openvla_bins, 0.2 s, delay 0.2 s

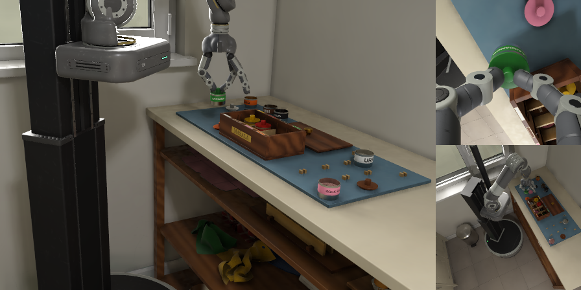R 0 -200 1656, -3 94 34, 100 2 3, 9, tips 0 -17 175, 30 98 176, 0 15 177, -30 95 176. Base. Camera 516, 4 -94 -33

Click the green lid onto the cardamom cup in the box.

159 141 95 127 140 129 0 128 128 128 128 128 128 128 128 128 128 128 128 128 128 128
